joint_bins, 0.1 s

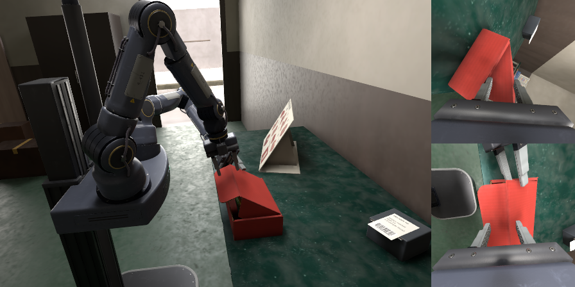R joints -40 37 -15 120 -34 26 -34, 393 -54 187, 21 0 -98, 98 2 21, 55. L joints 57 77 47 115 39 5 -42, 450 47 114, 37 -85 -38, 42 -21 88, 47. Torso joints 573. Base. Camera 301 -892 622, 6 93 -37, 99 -9 -6

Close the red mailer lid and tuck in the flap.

128 135 125 127 126 122 131 128 128 128 128 128 128 128 128 111 128 128 128 128
